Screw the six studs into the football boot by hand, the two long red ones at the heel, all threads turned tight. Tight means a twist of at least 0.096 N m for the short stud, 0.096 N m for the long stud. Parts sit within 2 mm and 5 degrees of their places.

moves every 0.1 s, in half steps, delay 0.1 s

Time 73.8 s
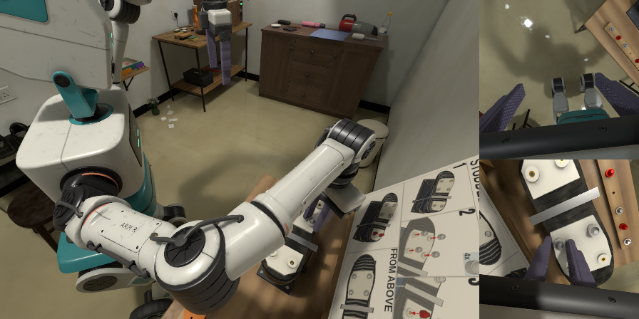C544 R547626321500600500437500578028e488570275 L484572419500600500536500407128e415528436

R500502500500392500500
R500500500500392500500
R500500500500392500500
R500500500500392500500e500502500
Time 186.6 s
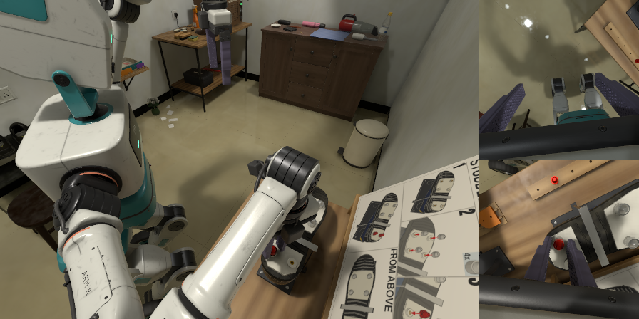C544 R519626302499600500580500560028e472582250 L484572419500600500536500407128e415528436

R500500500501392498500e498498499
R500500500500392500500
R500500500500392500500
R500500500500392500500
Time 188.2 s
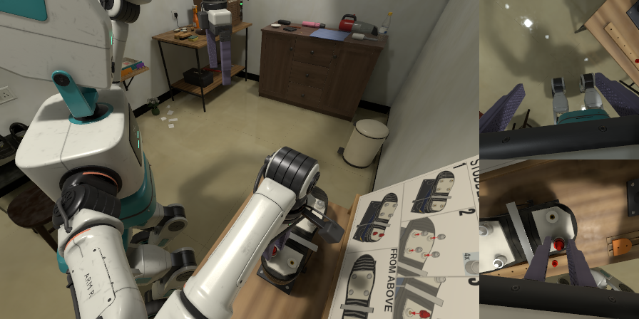C544 R519626302500600500434500425028e472584249 L484572419500600500536500407128e415527436

R500500500500392500500
R500498500500394500494
R500500500500404500500
R500500500500420500500
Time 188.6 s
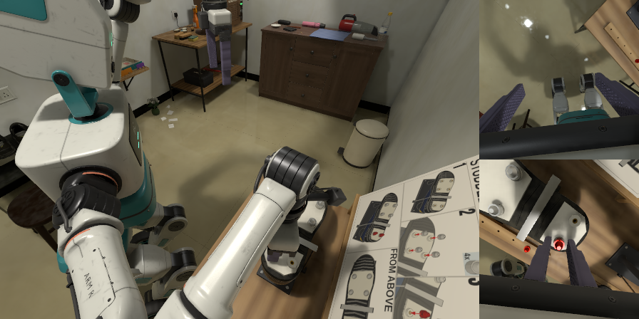C544 R519626302500600500518500402028e472584250 L484572419500600500536500407128e415527436

R500500500500452500500
R500500500
hold
R500500500500500500491
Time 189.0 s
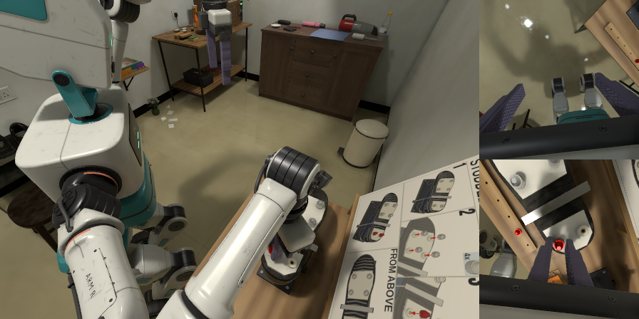C544 R519626302500600500539500408022e472584250 L484572419500600500536500407128e415527436

hold
hold
R500500500500500500492
R500500500500500500492
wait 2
R500500500500536500500
R500500500500574500500
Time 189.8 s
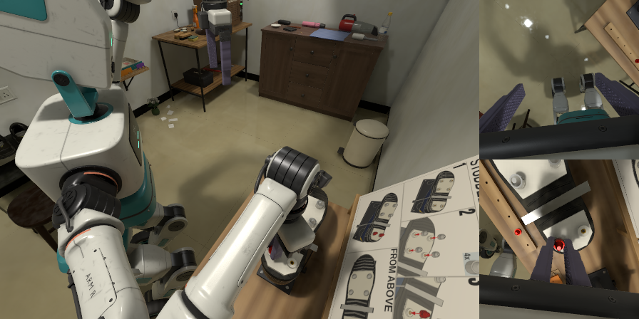C544 R519626302500600500535500406018e472584250 L484572419500600500536500407128e415527436

R500500500500594500500e495492497
R500500500500604500500
R500500500500608500500
R500500500499608502500
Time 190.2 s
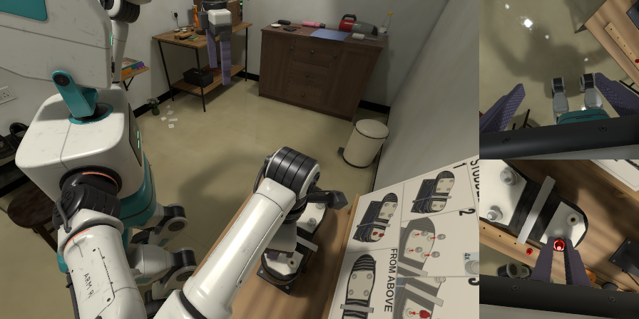C544 R519626302500600500462500407018e472584249 L484572419500600500536500407128e415527436

R500500500499608502500
R500500500500608500500
R500500500500608500500e496496498
R500500500499608502500
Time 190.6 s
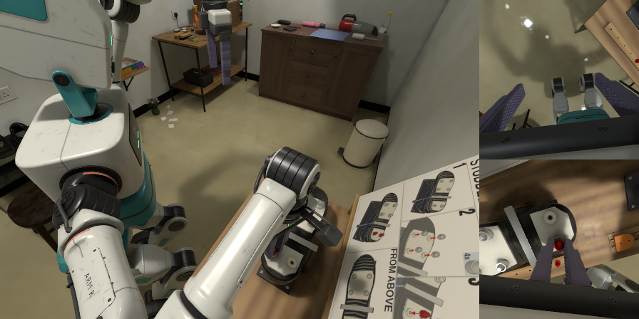C544 R519626302500600501406500465018e472583249 L484572419500600500536500407128e415528436

R500500500499610502500
R500500500500610500500
R500500500500608500500
R500500500500608500500e496494498
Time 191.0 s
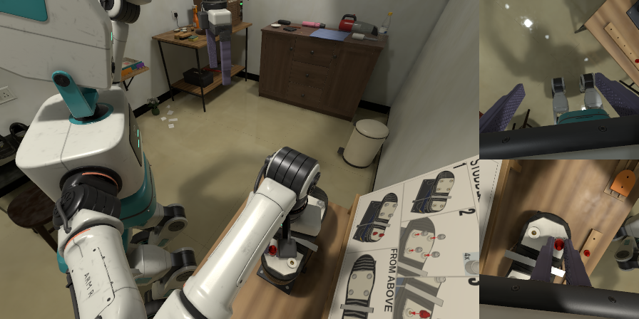C544 R519626302500600501412500547018e472583249 L484572419500600500536500407128e415528436

R500500500500608500500
R500500500499608502500
R500500500499608502500
R500500500500608500500
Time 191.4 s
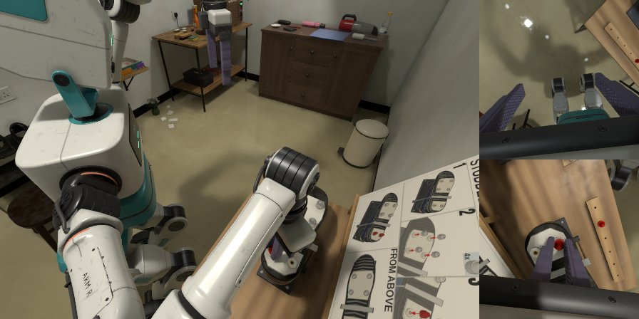C544 R519626302500600500485500599018e472583249 L484572419500600500536500407128e415528436

R500500500498610499500e496494498
R500500500499610502500
R500500500500608500500
R500500500498608499500
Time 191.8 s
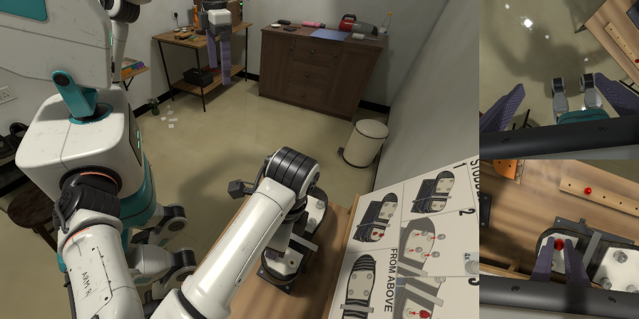C544 R519626302500600501556500583018e471582249 L484572419500600500536500407128e415528436

R500500500499608502500
R500500500499608502500e499490502
R500500500500598500500
R500500500500582500510
